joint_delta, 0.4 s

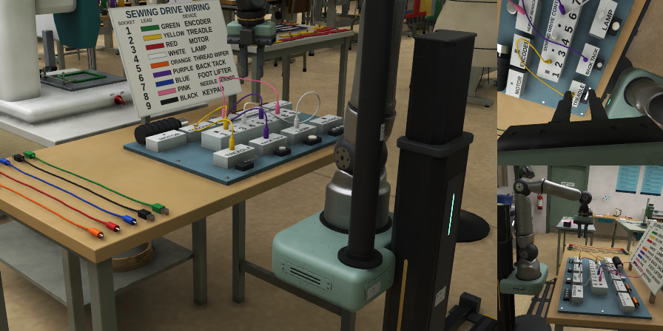R joints 14 -12 13 111 -1 80 64, 365 -4 227, 1 -7 -100, -91 -42 2, 28. Torso joints 343. Base. Camera -645 1133 539, 63 -70 -34, -74 -67 1

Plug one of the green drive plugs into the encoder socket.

R448548526454600569441500 B500500500
